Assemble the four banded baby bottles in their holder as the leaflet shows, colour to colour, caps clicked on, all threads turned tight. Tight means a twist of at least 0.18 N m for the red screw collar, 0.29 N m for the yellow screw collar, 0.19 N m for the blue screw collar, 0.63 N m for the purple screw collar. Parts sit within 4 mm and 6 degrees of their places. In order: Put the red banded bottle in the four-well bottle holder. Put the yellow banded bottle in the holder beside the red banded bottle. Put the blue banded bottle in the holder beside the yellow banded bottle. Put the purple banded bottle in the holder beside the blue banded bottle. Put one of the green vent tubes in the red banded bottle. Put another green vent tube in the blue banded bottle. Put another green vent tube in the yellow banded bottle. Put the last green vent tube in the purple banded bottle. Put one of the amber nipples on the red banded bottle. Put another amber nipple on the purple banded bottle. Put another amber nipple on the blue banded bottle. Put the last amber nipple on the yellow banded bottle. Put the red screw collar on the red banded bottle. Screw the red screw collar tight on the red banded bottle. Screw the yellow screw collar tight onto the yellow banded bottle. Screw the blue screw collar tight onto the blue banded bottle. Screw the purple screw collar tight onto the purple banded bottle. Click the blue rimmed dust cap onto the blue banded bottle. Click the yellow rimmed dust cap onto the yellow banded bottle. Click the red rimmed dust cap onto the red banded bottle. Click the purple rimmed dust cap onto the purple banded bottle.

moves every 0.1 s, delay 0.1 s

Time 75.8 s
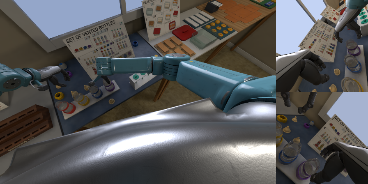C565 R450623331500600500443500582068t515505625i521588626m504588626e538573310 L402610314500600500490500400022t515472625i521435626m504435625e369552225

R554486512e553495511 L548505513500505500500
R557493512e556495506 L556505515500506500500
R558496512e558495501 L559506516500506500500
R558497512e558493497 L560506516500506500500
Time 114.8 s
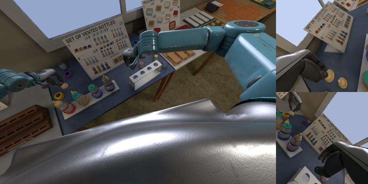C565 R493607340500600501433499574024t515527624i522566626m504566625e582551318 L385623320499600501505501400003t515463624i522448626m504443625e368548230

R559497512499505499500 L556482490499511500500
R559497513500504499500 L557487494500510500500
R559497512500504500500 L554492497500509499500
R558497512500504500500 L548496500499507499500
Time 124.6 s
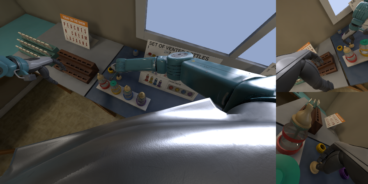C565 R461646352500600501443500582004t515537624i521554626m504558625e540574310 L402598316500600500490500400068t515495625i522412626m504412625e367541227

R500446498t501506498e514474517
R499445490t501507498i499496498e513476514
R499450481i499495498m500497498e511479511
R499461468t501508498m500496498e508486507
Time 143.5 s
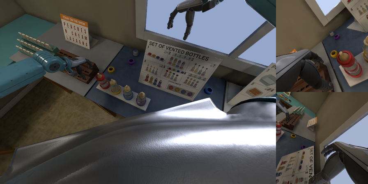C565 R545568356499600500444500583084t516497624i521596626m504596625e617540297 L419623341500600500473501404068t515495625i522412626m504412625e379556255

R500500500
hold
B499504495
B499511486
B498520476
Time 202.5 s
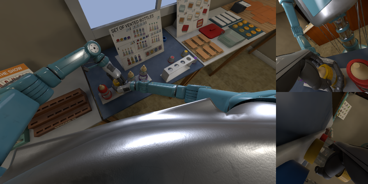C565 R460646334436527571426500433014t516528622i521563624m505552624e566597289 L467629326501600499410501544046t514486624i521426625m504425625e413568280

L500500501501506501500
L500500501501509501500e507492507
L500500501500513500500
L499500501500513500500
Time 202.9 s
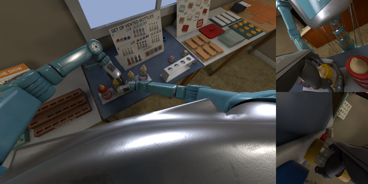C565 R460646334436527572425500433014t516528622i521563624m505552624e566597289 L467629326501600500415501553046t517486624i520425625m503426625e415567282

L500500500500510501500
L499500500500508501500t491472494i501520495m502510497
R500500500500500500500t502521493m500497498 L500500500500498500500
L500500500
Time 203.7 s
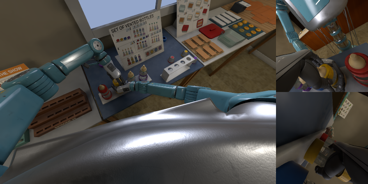C565 R460646334438528573424500435014t516529621i521563624m504552623e566598288 L467629326501600500419501558046t518487624i521426625m504426625e418566283

Rt500503500i500498500m500499500 L500499500t498496500i500503500m500502500
R501500498t500499500i500501500m500501500 Lt500501500i500499500m500499500
Ri500502500m500501499 L500499500t499501500i500499500m500498500
R502499499t500500499i500502500m500502500 L500498500t499501500i500498500m500498500
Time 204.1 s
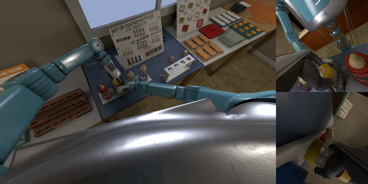C565 R460646333437528573424500435019t516525622i522565624m504553623e566598288 L467629326501600500419501559049t520488624i521424625m504425625e418566283

R502499499i500502500m500503500 Lt499502500i500498500m500498500
Rt500494501i500508501m500511501 L500497500t498505500i500494500m500492500
R502500499t499484502i500516501m500523501 L499495500t498508500i500488500m500487500
R502499498t499479503i499521501m500525502 L499491500t497505500i500491500m500490500
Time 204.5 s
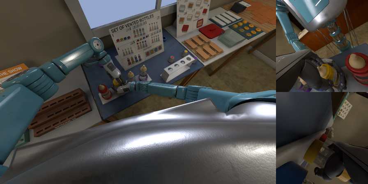C565 R461646333437528572425500434029t516522622i522571625m504561624e567597288 L467628326501600500420501560058t518492625i521418625m504419625e418565283

R503498496t499479501i499520500m500523501 L499484500500497500500
R506497492t500483501i500516500m500521501 L495477501500492500500
R511495486t500490500i500508500 L485469504500482500500t499499500
R518492479t500497500m500508500 L476466506500474500500
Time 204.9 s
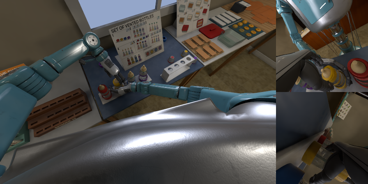C565 R463645330436528572425500434082t515497625i521596625m504591626e569597288 L465620327501600500415501553070t515496624i521411625m504411625e414563283

R528487468t500502500 L470467507500470500500m500501500e458486481
R533481464 L469470508500470499500e462485480
R527469472499501501500 L469472508499470499500
R520461486496504501500 L469475508499470500500
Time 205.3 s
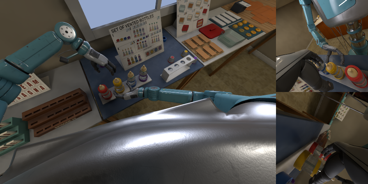C565 R475638318437528572425500434084t515497625i521597625m504596625e584596282 L453607330501600500401501512068t515495624i521411625m504412625e397558275

R522463502488511502500 L469476508500470500500
R529469514481518502500 L470476508500470500500
R535477519478522503500 L470476506499471500500
R537483521478523503500 L469477505500471500500
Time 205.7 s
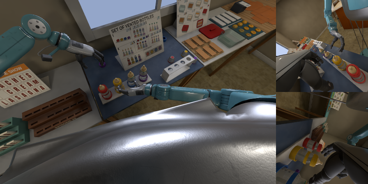C565 R486624320450542576414487451084t515498625i521597625m504596625e597590280 L440597333501600500405501469068t515495624i521411625m504412625e386553266

R537488522478523503500 L468478503500470500500
R536489522477523503500 L467480499500470500500e480484475
R536490521477523503500 L465483494499470500500
R536491521477523503500 L464486490499470500500
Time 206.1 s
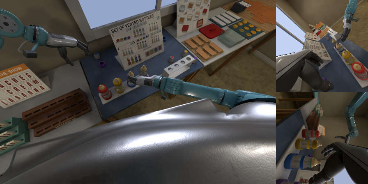C565 R503619328473566571405472489084t515498625i521597625m504596625e606586276 L426587334501600501427501431068t515495624i521411625m504412625e377547256

R535491522477523502500 L463489486500470500500
R535491522477523502500 L463493481500470500500
R536490523478523502500 L465497478500472500500
R537491524478523502500 L469499478499475500500
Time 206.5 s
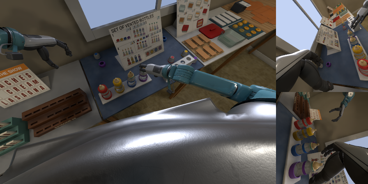C565 R518616337491586550409472531084t515498625i521597625m504596625e611580277 L410583327500600501463501407068t515495624i521411625m504412625e370543242

R538491524477523503500 L475500482499481500500
R539491525477523503500 L482500487499487500500
R540492525478522502500 L491501493500493500500
R537492523481520502500
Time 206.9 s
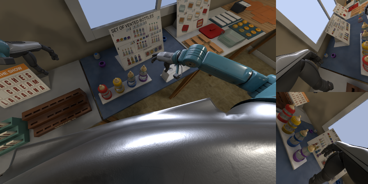C565 R535613346499598521427486566084t515498625i521597625m504596625e615572281 L401583320500600500488500401068t515495624i521411625m504412625e367540230

R531494519485515501500
R522496513489510501500
R512497507
R503499502499502500500
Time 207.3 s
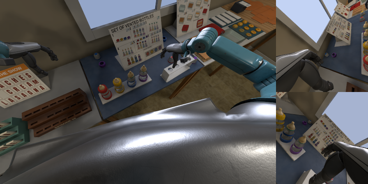C565 R547611352499600500441500581084t515498625i521597625m504596625e616566285 L401583320500600500488500401068t515495624i521411625m504412625e367540229

R500500500
hold
B501499500
B504496497
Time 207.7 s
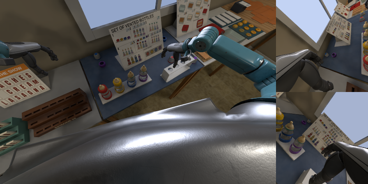C565 R547611352500600500442500582084t515498625i521597625m504596625e616566285 L401583320500600500488500401068t515495624i521411625m504412625e367540229

L500500500 B509490493
B516484488
B522478484
B527472481
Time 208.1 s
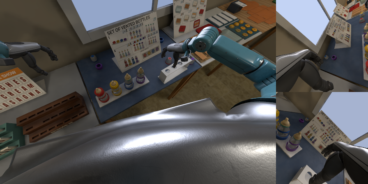C565 R547610352500600501442499582084t515498625i521597625m504596625e615566285 L401583320500600501488501401068t515495624i521411625m504412625e366540227

B531467477
B536462474
B539458471
B542455469
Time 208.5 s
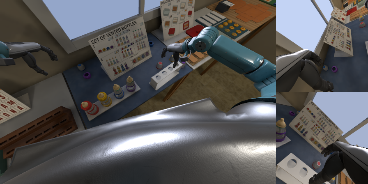C565 R547610352500600501442499582084t515498625i521597625m504596625e614566284 L401583320500600501488501401068t515495624i521411625m504412625e366540225

B545452467
B546450466
B547449465
B547449464
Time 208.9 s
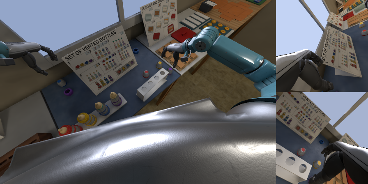C565 R547611352500600500442500582084t515498625i521597625m504596625e614566283 L401583320500600500488500401068t515495624i521411625m504412625e365540224

B547450465
B545451466
B543454468
B541457470
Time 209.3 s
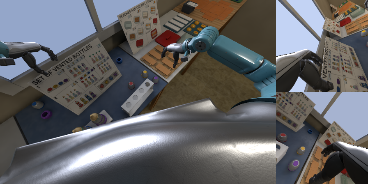C565 R547611352500600500442500582084t515498625i521597625m504596625e614566283 L401583320500600500488500401068t515495624i521411625m504412625e365540224

B538460472
B533464475
B529469479
L500499498 B524475482
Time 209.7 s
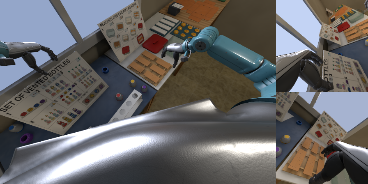C565 R547611352500600500442500582084t515498625i521597625m504596625e614566283 L400583320500600500488500401068t515495624i521411625m504412625e366540226

B519481486
B513487490
B507493495
hold
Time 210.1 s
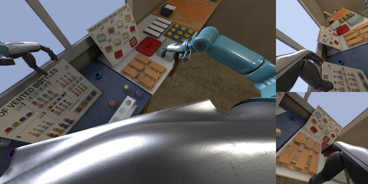C565 R547611352500600500442500582084t515498625i521597625m504596625e616566284 L401583319500600500488500401068t515495624i521411625m504412625e367540228

hold
hold
hold
hold
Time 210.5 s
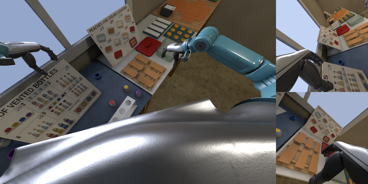C565 R547611352500600500442500582084t515498625i521597625m504596625e616566285 L401583320500600500488501401068t515495624i521411625m504412625e367540230

L514500509500496500500
L527502519500492500500
L537510530500488500500
L539520535500486500500
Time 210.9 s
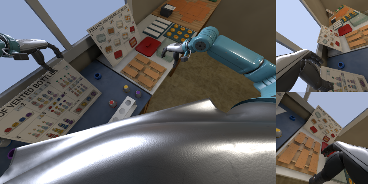C565 R547611352500600500442500582084t515498625i521597625m504596625e616566285 L408584325500600500496500400068t515495624i521411625m504412625e368542236

L532533535500484500500
L521543533500483501500
L511552528500482501500e524525530
L503556525501482500500e524526523
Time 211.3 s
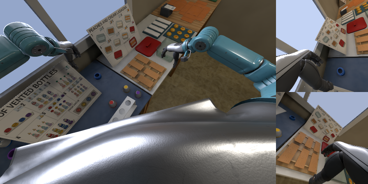C565 R547611352500600500442500582084t515498625i521597625m504596625e616566285 L420599339500600500520500402068t515495624i521411625m504412625e378551255

L499558524501482500500e526528520
L498558523500483500500e529528519
L498558522500483501500e532527519
L498556521501484501500e535526518
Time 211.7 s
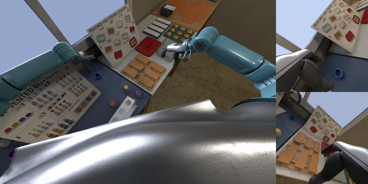C565 R547611352500600500442500582084t515498625i521597625m504596625e616566285 L420623349501600499544499410068t515495625i521411625m504412625e389562265

L498552517501486501500e535523515
L498545514501489500500
L498536508500492500500
L498527504500495500500
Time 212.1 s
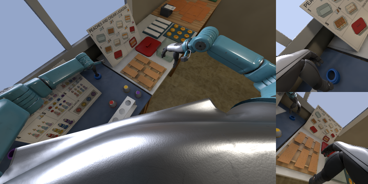C565 R547611352500600500442500582084t515498625i521597625m504596625e616566285 L420643356500600500560500420068t515495625i521411625m504412625e404572272

L499516501
hold
hold
hold
hold
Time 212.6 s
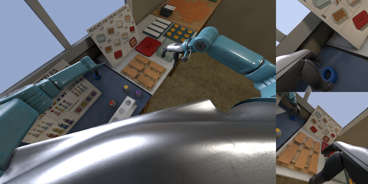C565 R547611352500600500442500582084t515498625i521597625m504596625e616566285 L420648357500600500562500422068t515495625i521411625m504412625e409575273

L499500500
L498500500
hold
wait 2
L500508499
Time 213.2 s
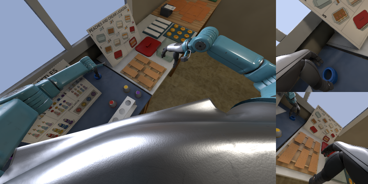C565 R547611352500600500442500582084t515498625i521597625m504596625e616566285 L419649357500600500562500422068t515495625i521411625m504412625e409575273

L501517499
L502519499
L501515500
L500508500
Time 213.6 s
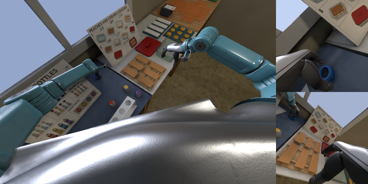C565 R547611352500600500442500582084t515498625i521597625m504596625e616566285 L420654357500600499562499422068t515495625i521411625m504412625e412577273

L500503500
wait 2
Lt500498500i500502500m500503500
Lt500496500i500505500m500505500
Lt500496500m500505500
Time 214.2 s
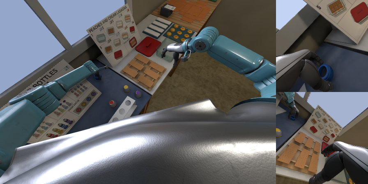C565 R547611352500600500442500582084t515498625i521597625m504596625e616566285 L420656357500600500562500422067t515494625i521412625m504413625e414577274

Lt500496500i500505500m500505500
Lt500496500i500505500m500505500
Lt500496500i500505500m500505500
Lt500496500i500505500m500505500
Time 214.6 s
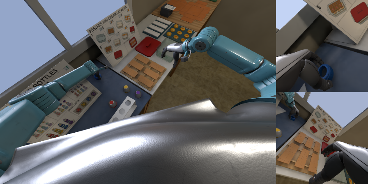C565 R547611352500600500442500582084t515498625i521597625m504596625e616566285 L420656357500600500562500422056t515490625i521418625m504419626e414577274

Lt500496500i500505500m500505500
Lt500501500i500505500m500502500
Lt500497500i500502500
Lt500488499i500505499m500503499
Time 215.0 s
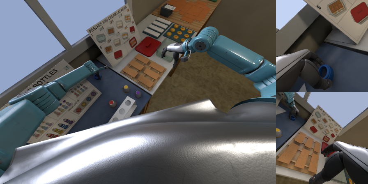C565 R547611352500600500442500582084t515498625i521597625m504596625e616566285 L419656357500600500562500422050t515489625i521423626m504423626e414577274

Lt501481497i500509498m501505498
R498500499501499500500 Lt501480497i500510498m501506498
R487498491505494500500 Lt501480497i500513498m500508498
R474496482511489500500 Lt501481497m500509498
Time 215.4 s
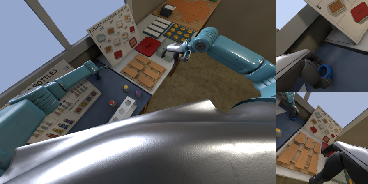C565 R546611352500600502441498581084t515498625i521597625m504596625e616566285 L419656357500600500562500422047t515485624i521423625m504423625e413577274

R463495475516483500500
R457494472519480500500
R456495471520478499500
R458495472520478499500
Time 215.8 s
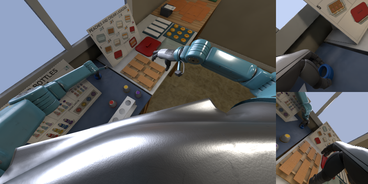C565 R530608342497597525423482561084t515498625i521597625m504596625e615570282 L419656357500600500562500422047t515486624i521424625m504424625e414577274

R460495473520478500500
R461496473520478500500 L501498499
R462496474520478500500 L502486497
R462496474520478500500 L504473493500501500500
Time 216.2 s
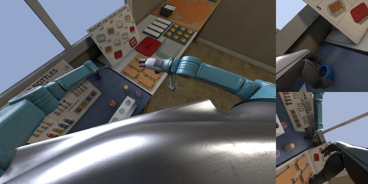C565 R513606332485585550408469526084t515498625i521597625m504596625e611577280 L420655356500600500562500422047t515486624i521424625m504424625e413577274

R463496475520478500500 L509464484500503500500e468488490
R463497475521478500500 L515461474500504500500e465487486
R463497476521478500500 L518460467500505500500e468488484
R463496476520478500500 L520461464499506500500
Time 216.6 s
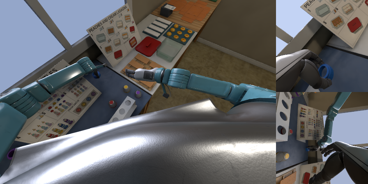C565 R496603321467567566406468485084t515498625i521597625m504596625e606583280 L425640348500600501559500419047t515486624i521424625m504424625e401573269

R463496476520478499500 L520462464499506500500
R462497476520478499500 L521463464499506500500
R460497476520478500500 L521463464499506500500
R460496476519478500500 L521463464499506500500e488488495
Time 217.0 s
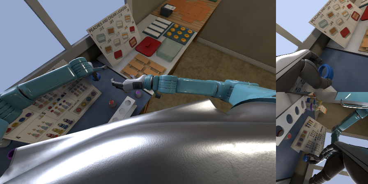C565 R479601311445547569417479448084t515498625i521597625m504596625e598585287 L433624333500600501552501414047t515486624i521424625m504424625e392569263

R463496478518480499500 L521464464499506500500e491488498
R467497481515483499500 L520466466499505500500e494490500
R473498484511487500500 L518469470499504500500
R479497488508491500500 L515474474499503500500t502480497m500507499
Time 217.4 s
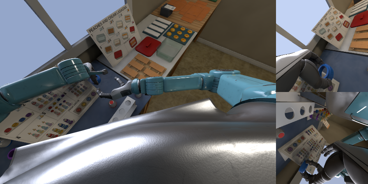C565 R463599302427531561434495425084t515498625i521597625m504596625e586583299 L441609318500600501545501411047t515486624i521424625m504424625e388565261

R489498493505495500500 L512479480499503500500
L509485485
L505492492500501500500
L502497497
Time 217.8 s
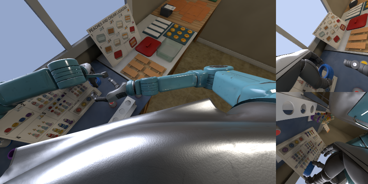C565 R459598299424527559439500421084t515498625i521597625m504596625e581582303 L446601310500600500542500409047t516486624i521424625m504424626e388564263

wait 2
R500500500
hold
L501500500
hold
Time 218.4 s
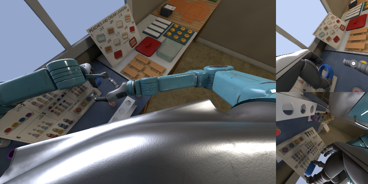C565 R459598300424527559439500421084t515498625i521597625m504596625e581582303 L446601310500600500541500409047t516486624i521424625m504424626e388563263

L501500500
hold
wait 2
B498502501
B492506504
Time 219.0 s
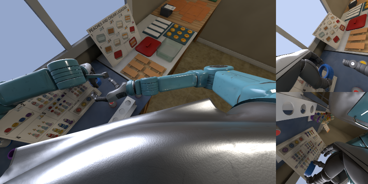C565 R459598300424527559439500421084t515498625i521597625m504596625e581582303 L446601310500600500541500409047t516486624i521424625m504424626e388564263

B483512508
B475519511
B467525515
L499500499 B461529518
